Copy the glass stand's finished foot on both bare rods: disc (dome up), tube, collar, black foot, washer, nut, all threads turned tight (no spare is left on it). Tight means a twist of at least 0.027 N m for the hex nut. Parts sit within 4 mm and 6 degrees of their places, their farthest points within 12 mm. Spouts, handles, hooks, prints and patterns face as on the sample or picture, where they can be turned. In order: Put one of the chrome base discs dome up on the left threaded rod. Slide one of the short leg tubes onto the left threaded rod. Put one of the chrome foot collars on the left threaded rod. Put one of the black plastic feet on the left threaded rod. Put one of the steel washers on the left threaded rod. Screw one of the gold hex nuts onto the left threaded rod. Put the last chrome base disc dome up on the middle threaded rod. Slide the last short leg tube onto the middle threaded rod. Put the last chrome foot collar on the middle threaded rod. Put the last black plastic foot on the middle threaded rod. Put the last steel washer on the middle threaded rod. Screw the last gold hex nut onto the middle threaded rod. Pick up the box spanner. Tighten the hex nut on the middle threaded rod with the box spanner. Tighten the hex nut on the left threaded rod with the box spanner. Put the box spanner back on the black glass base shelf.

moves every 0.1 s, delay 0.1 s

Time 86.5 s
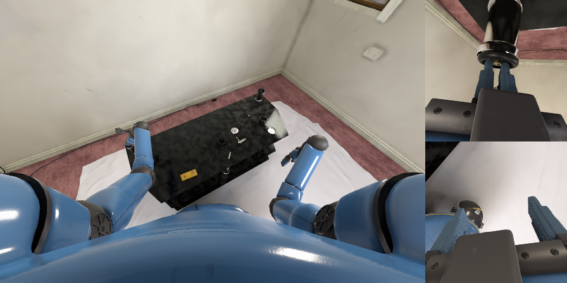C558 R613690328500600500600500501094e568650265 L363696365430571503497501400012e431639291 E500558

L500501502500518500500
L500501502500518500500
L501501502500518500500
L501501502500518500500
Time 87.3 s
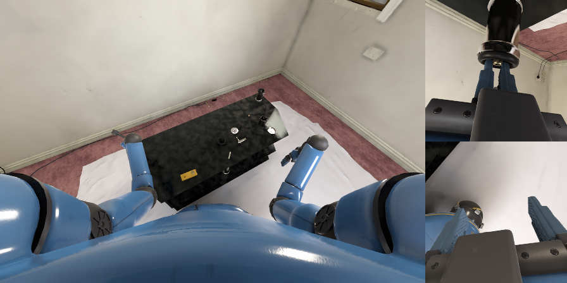C558 R613690328500600500600500501094e568650265 L363696367441571539445500417012e433647273 E500558

L501501502500518500500
L501501501500517500500
L501501501500510500500
hold
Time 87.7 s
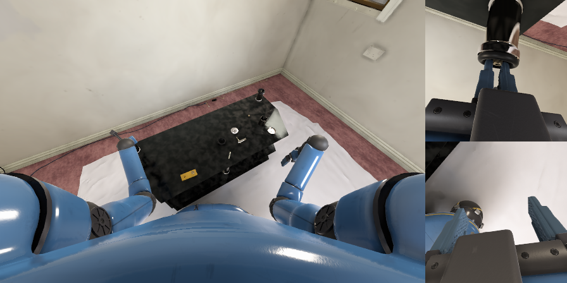C558 R613690328500600500600500501094e568650265 L364696367453571553425500434012e433649268 E500558

hold
L500499500
L500498500
hold
hold
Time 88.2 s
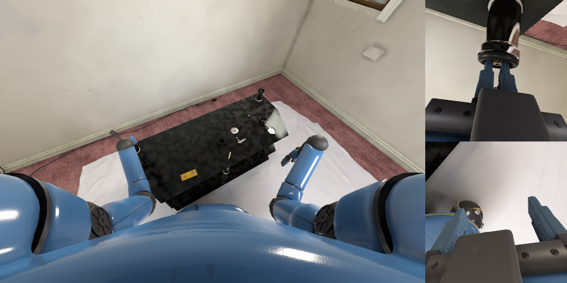C558 R613690328500600500600500501094e568650265 L364695367453571553425500434012e433649268 E500558

hold
L500500500500500500510
L500500500500500500504
hold
hold
L500500500
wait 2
R491500504500500500482 L501492498
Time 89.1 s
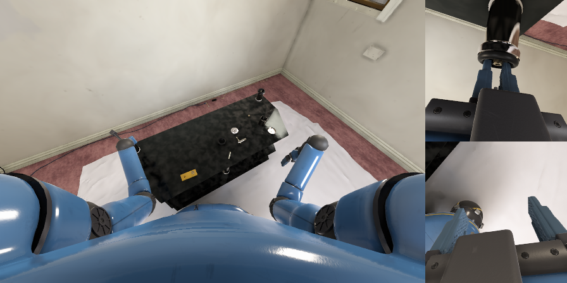C558 R613690328500600500600500501094e568650265 L364696367453571553425500434016e433649268 E500558

R479501510 L502486496
R468502515 L505488492501496496500
R460502519 L507492488501492491500
R455502522 L507496488502489488500
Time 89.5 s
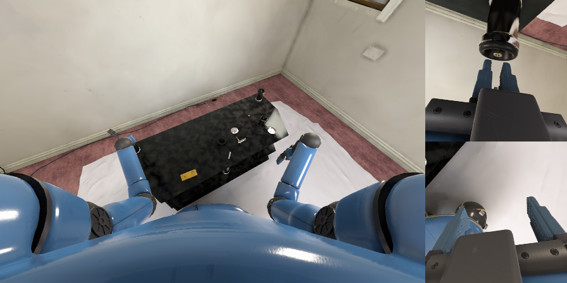C558 R604691332500600500600500501083e566650265 L365691365454572552427503432016e434649266 E500558

R453502523 L506498488502487487500
R452502523 L506500488502487487500
R452502523 L506500489502487488500
R452502523 L507501488501487488500
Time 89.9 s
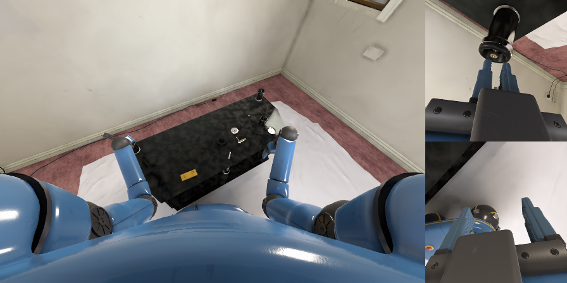C558 R583692342501600500600499501076e561650267 L368690360459578547443518420016e434650265 E500558

R452502523 L507501488501486488500
R455502522 L506501488501486488500
R459502520 L506501488500486489500
R468501516 L506501488500486489500
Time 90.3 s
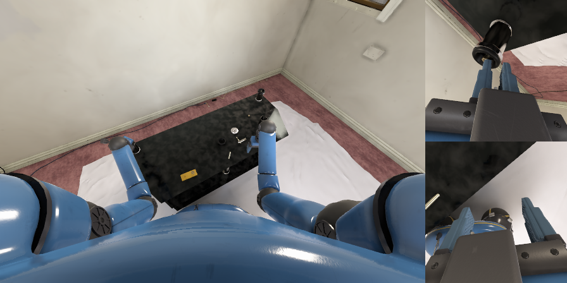C558 R560693353501600500600499501076e556648276 L372690354466585539468529410016e435650264 E500558

R479501511 L507501489500485489500
R490500505 L507501488500485490500
R497499501 L507500488500485490500
L507500488499485490500
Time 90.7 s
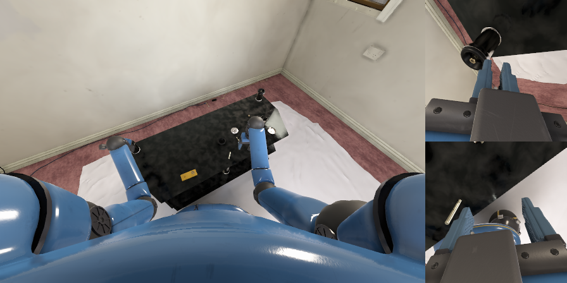C558 R552694357500600500600500501076e554647278 L374691349471590533492532406016e435650263 E500558

L507500489499485491500
L506501489499484491500
L506501488498484491500
L507500488498484491500
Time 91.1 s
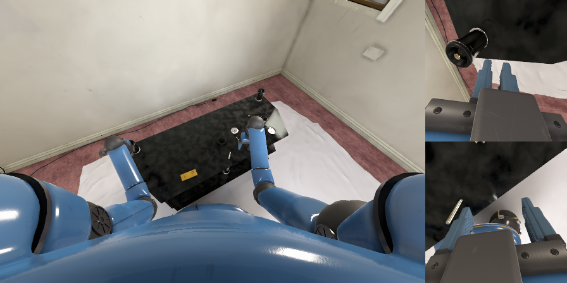C558 R552693357500600500600500501076e554647278 L377691344477594526519531407016e435650263 E500558

L507500488498484492500
L507501488498484492500
L507501488497484492500
R500500500 L506500488497484493500
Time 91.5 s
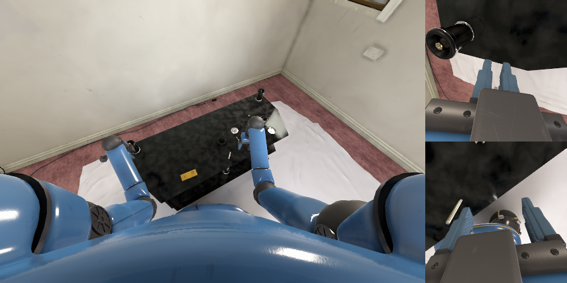C558 R552693357500600500600500501076e554647278 L381692339484597519546524414016e434650263 E500558

L506500488497484494500
L507500488496484493500
L507500488496483493500
L507500488496483494500
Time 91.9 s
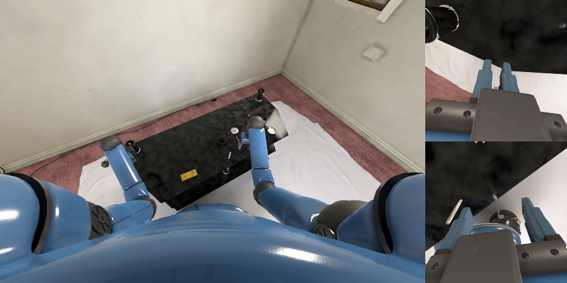C558 R552694357500600500600500501076e554647278 L384692333491599510568514428016e434650263 E500558

L507500488496484495500
L507500488495484495500
L506500489495485495500
L504500494497491497500
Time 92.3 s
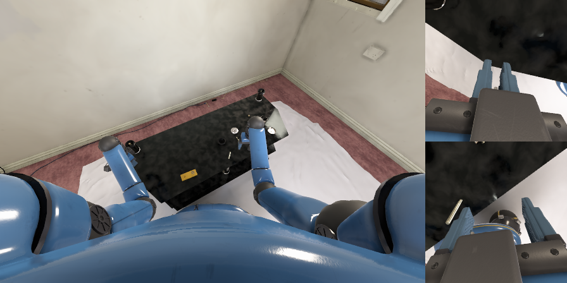C558 R552694357500600500600500501076e554647278 L387692327499600502587502450016e433650263 E500558

L501500498
hold
hold
hold
B501495504
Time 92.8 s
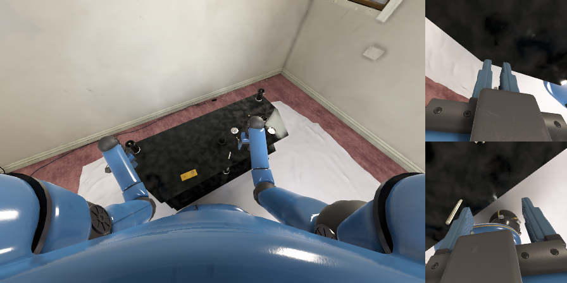C558 R552694357500600500600500501076e554647278 L388692326500600500589500454016e433650263 E500558

B502487512
B503478521
B504469529
B506462536
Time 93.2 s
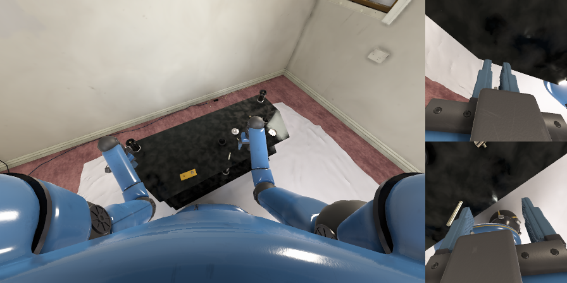C558 R552693357500600500600500501076e555647278 L388692326501600500589499454016e434650263 E500558

B508455543
B509449549
B510444554
B511440558
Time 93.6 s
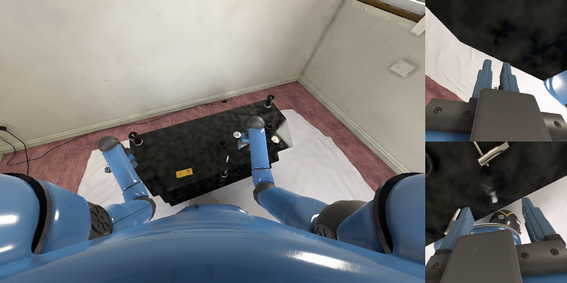C558 R552693357500600500600500501076e554647278 L388692326500600500589500454016e434650263 E500558

B512436561
B512434563
B513434564
B513434564
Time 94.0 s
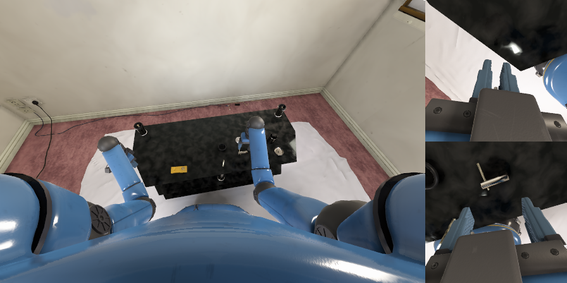C558 R552693357500600500600500501076e554647278 L388692326500600500589500454016e433650263 E500558

B512436562
B511439559
B511442556
B510447551
